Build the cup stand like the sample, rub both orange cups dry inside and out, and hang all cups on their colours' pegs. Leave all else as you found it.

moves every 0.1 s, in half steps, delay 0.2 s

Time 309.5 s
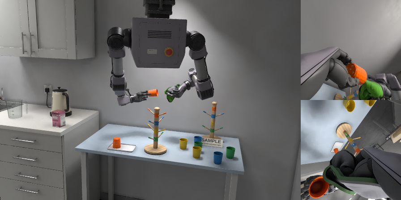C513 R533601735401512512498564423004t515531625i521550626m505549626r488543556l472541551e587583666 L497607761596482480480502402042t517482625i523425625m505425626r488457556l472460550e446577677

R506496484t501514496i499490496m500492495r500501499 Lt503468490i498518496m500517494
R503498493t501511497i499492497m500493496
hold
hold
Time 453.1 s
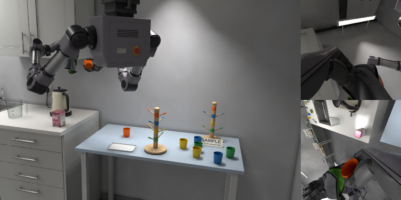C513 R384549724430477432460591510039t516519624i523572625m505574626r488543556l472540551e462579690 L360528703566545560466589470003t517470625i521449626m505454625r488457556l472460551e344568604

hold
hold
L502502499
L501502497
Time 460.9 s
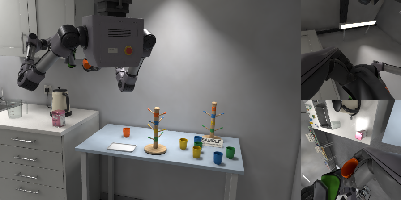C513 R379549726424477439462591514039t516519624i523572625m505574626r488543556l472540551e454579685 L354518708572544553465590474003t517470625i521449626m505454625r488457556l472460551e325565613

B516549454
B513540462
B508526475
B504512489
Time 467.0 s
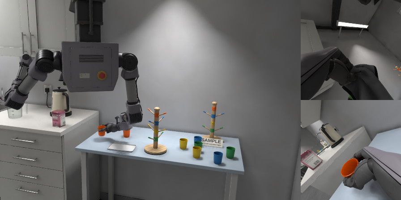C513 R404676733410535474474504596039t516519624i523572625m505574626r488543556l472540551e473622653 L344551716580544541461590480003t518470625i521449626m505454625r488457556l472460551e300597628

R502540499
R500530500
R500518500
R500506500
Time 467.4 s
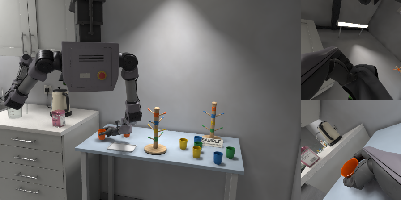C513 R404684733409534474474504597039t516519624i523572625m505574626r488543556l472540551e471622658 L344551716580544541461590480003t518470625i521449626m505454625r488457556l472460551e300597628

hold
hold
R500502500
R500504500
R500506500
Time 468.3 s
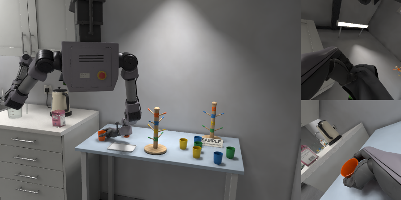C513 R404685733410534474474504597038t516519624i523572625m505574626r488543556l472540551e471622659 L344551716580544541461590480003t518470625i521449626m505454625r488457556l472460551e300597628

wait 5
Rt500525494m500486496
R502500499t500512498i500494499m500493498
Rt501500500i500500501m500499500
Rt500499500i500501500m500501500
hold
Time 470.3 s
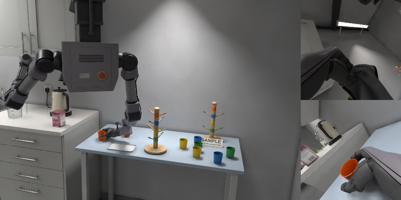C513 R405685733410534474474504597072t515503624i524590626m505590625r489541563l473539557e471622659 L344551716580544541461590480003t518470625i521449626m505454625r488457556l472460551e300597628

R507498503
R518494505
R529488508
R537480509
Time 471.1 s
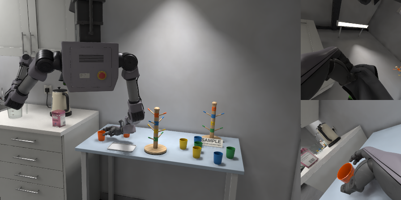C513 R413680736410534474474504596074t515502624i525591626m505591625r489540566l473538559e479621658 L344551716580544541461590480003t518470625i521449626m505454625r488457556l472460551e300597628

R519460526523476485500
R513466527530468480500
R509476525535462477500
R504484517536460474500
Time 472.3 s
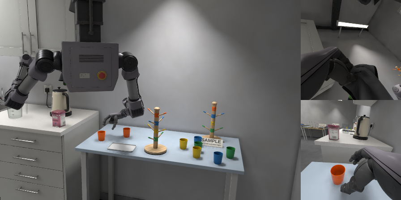C513 R418670741464587467413481546074t515502624i525591626m505591625r489540566l473538559e471618671 L344551716580544541461590480003t518470625i521449626m505454625r488457556l472460551e300597628

R468496476533458469500
R463492476531458468500
R464486478526464471500
R468482480523468473500
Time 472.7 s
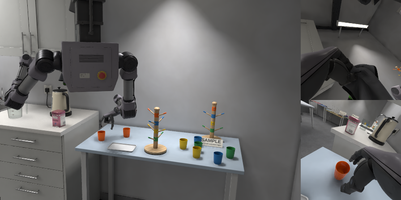C513 R414671737492598483401494514074t515502624i525591626m505591625r489540566l473538559e456620666 L344551716580544541461590480003t518470625i521449626m505454625r488457556l472460551e300597628

R475484483517474479500
R483490489511484483500
R491494494506490491500
hold
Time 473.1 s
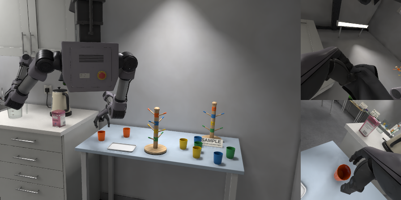C513 R408668734510599499401510493074t515502624i525591626m505591625r489540566l473538559e442619661 L344551716580544541461590480003t518470625i521449626m505454625r488457556l472460551e300597628

R499500498
R500500500499500498500
hold
hold
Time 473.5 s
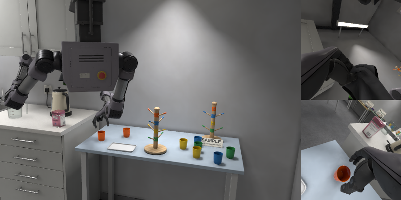C513 R408667733513599501401513490074t515502624i525591626m505591625r489540566l473538559e440618661 L344551716580544541461590480003t518470625i521449626m505454625r488457556l472460551e300597628

R500502500t500501500i500501500
R497514499t500503500i500497500m500498500
R495528496t500507501i500498500m500497500r500500499
R497538495t500502500i500500499m500499500r500499500
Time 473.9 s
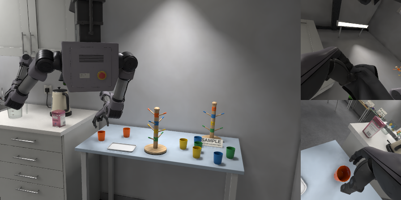C513 R407667734514599501401514490074t515502624i525592626m505591625r489540566l473538559e440618661 L344551716580544541461590480003t518470625i521449626m505454625r488457556l472460551e300597628

R497542495i500501500r500499500
R499540498i500499500m500500499r500500501
R502534499m500499500r500501500
R503524501
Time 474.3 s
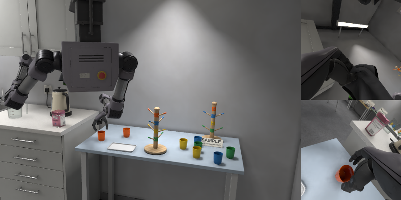C513 R407675733514599500401514490070t515505624i525591625m505589625r489539566l473538559e441618661 L344551716580544541461590480003t518470625i521449626m505454625r488457556l472460551e300597628

R502514499
R500506500
hold
hold
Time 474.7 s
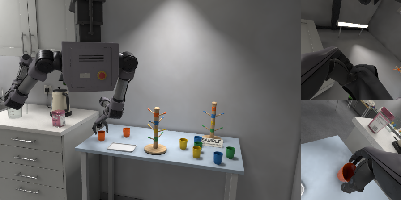C513 R407680733514599500401514490069t515505624i524589625m505588625r489540566l473538559e441619661 L344551716580544541461590480003t518470625i521449626m505454625r488457556l472460551e300597628

Rm500501500
Rt500502500i500499500m500498500
R500502500t500505500i500495500m500495500
Rt500505500
R500504500t500505500i500495500m500495500
R500504500t500505500i500495500m500495500
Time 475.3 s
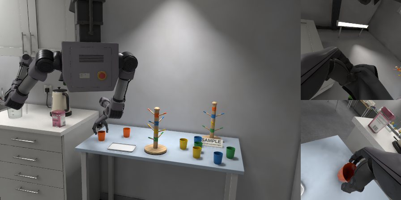C513 R407680733514599501401514490063t515508624i524586625m505585625r489540566l473538559e442619661 L344551716580544541461590480003t518470625i521449626m505454625r488457556l472460551e300597628

Rt500505500i500495500m500495500
Rt500504500i500495500m500495500
Rt500499500i500495500m500500499
Ri500499500m500501500
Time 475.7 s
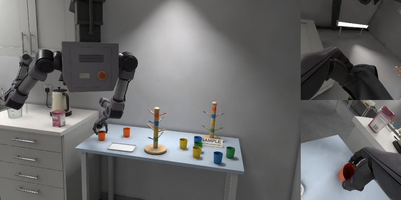C513 R407681733514599501401514490053t515512624i523580626m505581626r489540566l473538559e442619661 L344551716580544541461590480003t518470625i521449626m505454625r488457556l472460551e300597628

Rt500510499i500496499m500495499r500500499l500500499
Rt501522497i499493499m500490498r500500497l500500497
Rt502529495i499488498m500487497
Rt502526495m500487497r500500497
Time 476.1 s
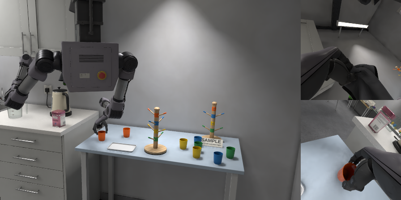C513 R407681733514599501401514490051t515513624i523578625m505580625r489540565l473538558e442619661 L344551716580544541461590480003t518470625i521449626m505454625r488457556l472460551e300597628

Rt502526495i499486498m500485497r500500497l500500498
Rl500500498
Rr500500497l500500498
R500496500t503527495r500501497l500500498
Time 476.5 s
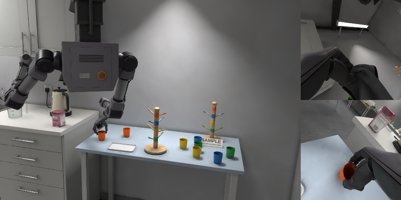C513 R407681733514599501401514490050t514514624i523578625m505579625r489540561l473538555e442619661 L344551716580544541461590480003t518470625i521449626m505454625r488457556l472460551e300597628

R503474501
R505448504498504501500r500501497l500501498
R513436508494512502500
R523436514489520505500
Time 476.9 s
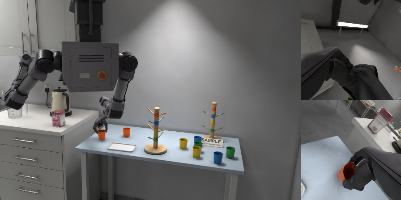C513 R407675733513599500401513491050t515514624i523578625m505579625r488541558l473538553e442619661 L344551716580544541461590480003t518470625i521449626m505454625r488457556l472460551e300597628

R534448519483530506500r500501499l500501499
R540458522475540509500
R538468518470546510500
R533468514467548512500l500501499
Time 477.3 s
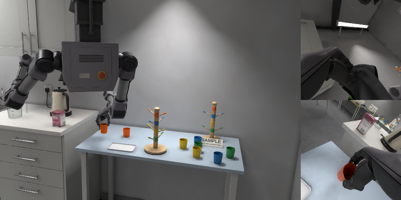C513 R413664736508599486401509510050t515514624i523578625m505579625r488542556l472539552e449619665 L344551716580544541461590480003t518470625i521449626m505454625r488457556l472460551e300597628

R523468506464548511500
R517464501464548511500
R505462492462548511500
R496460486460548512500
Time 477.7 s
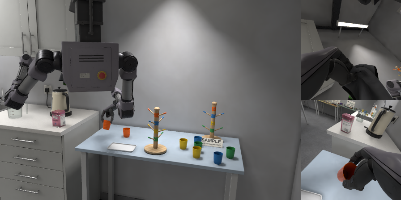C513 R418656736489591461411509545050t515514624i523578625m505579625r488543556l472540551e461619668 L344551716580544541461590480003t518470625i521449626m505454625r488457556l472460551e300597628

R484458482459546510500
R479458478459542510500
R471460474457540511500
R465460472454540511500
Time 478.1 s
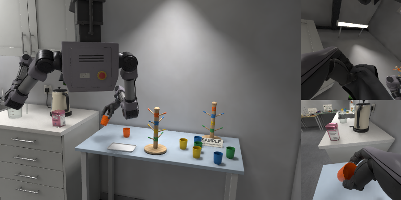C513 R415648732470578444426518565050t515514624i523578625m505579625r488543556l472540551e467620667 L344551716580544541461590480003t518470625i521449626m505454625r488457556l472460551e300597628

R460458471453540509500
R457458471453540509500
R454460470453538509500
R454462473452536510500
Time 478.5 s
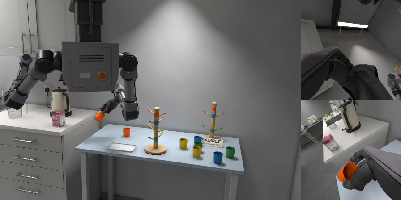C513 R406638726448555435445537575050t515514624i523578625m505579625r488543556l472540551e466621662 L344551716580544541461590480003t518470625i521449626m505454625r488457556l472460551e300597628

R450462475452534510500
R451464479451532508500
R455468482457528507500
R462472486463524505500
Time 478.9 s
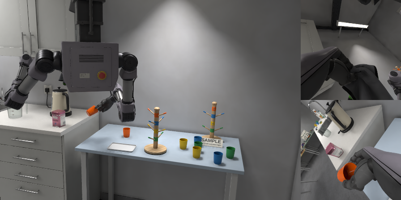C513 R395629720429528436460559570050t515514624i523578625m505579625r488543556l472540551e459622656 L344551716580544541461590480003t518470625i521449626m505454625r488457556l472460551e300597628

R473480491472518504500
R481488496481512503500
R492494498
hold
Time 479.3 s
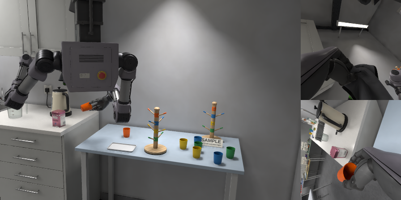C513 R388624718420513442467572561050t515514624i523578625m505579625r488543556l472540551e453622653 L344551716580544541461590480003t518470625i521449626m505454625r488457556l472460551e300597628

hold
hold
B496500501
B484501505
B468502509
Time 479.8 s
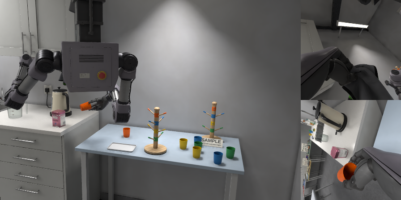C513 R388624718419512442467573560050t515514624i523578625m505579625r488543556l472540551e453622652 L344551716580544541461590480003t518470625i521449626m505454625r488457556l472460551e301597627

B454503513
B447504516
R500500500 B445504516
B450503515
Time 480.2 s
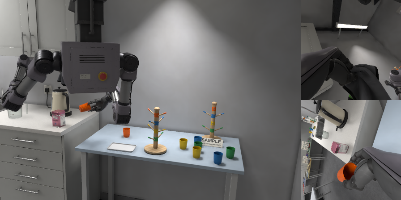C513 R389624704421512440466573559050t515514624i523578625m505579625r488543556l472540551e456622638 L345551701578544544462590478003t518470625i521449626m505454625r488457556l472460551e305597608

B463502511
B479502506
hold
hold
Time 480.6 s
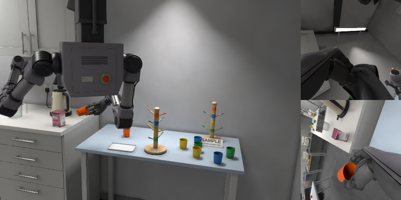C513 R391624684423512437464573558050t515514624i523578625m505579625r488543556l472540551e460622623 L347551679577544547463590477003t518470625i521449626m505454625r488457556l472460551e309597588

hold
hold
hold
hold
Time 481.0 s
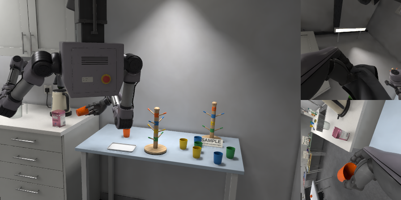C513 R391624685423512437463573558050t515514624i523578625m505579625r488543556l472540551e460622624 L346551680577544547462590477003t518470625i521449626m505454625r488457556l472460551e309597588

hold
hold
R499494498491504501500 L499528498499504498500
R499486498481510500500 L499556496499508496500
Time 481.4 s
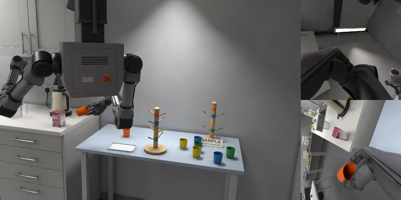C513 R391624685424512437463573558050t515514624i523578625m505579625r488543556l472540551e460622623 L346551679577544547462590477003t518470625i521449626m505454625r488457556l472460551e309597588

R501482497471514500500t504527494i499487498m500485496 L500582493500510493500
R499478496465516501500 L500596493502512492500
R498474497461516502500 L500610488502512489500
R498474497460516500500 L500614486503512486500
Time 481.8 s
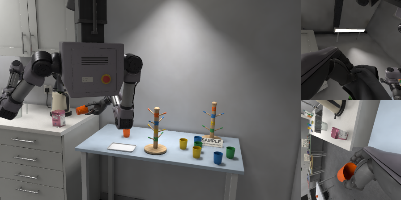C513 R390621684419503441467581549050t515514624i523578625m505579625r488543556l472540551e461623623 L347563678581541542465591479003t518470625i521449626m505454625r488457556l472460551e314603584

R498474497460516500500 L501618483505512485500
R498474494460516500500 L504620481508512483500
R499478496464514500500 L507616478511508481500
R499482496468510499500 L509612477512506478500
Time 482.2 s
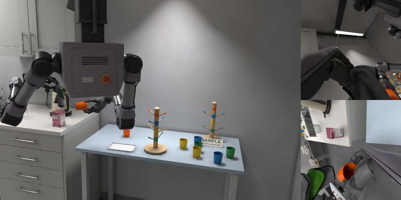C513 R389614684413487453472592528049t516514624i523578625m505579625r488543556l472540551e463623623 L347587675588531537473595485003t518469625i521449626m505454625r488457556l472460551e322610581

R499486498478506500500t501526495 L510596479513504480500
R499490498486504500500 L510578482511504483500
L509556485508502487500t500476492
L505534490505500492500
